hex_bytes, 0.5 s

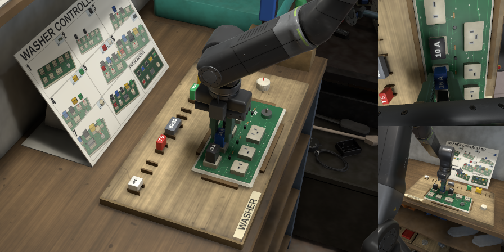R 74 841 940, 0 100 0, 93 0 -38, 21. Base. Camera 918, 0 66 75, 100 0 0

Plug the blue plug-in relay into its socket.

7FB7FC79A800800800AF2800800800
